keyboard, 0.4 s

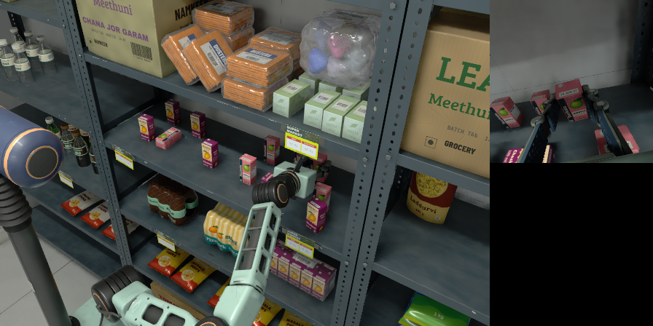R 195 772 1039, 51 28 81, 85 -3 -53, 41. Base. Camera 2021, -1 59 80, 100 1 0

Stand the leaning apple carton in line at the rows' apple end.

> d49 f25 w5 k8 e4 j7 x2
